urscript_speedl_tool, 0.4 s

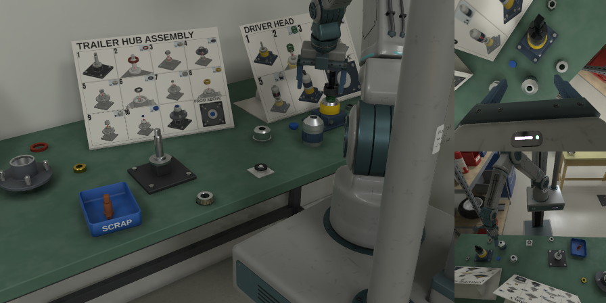R 242 494 1298, 3 97 23, 97 3 -24, 100. Camera 648, -1 47 88, 100 2 0

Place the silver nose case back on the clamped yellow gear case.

speedl(in_tool([-0.097, -0.014, 0.090, -0.08, -0.47, 0.14]), a=5)
rq_move(24)
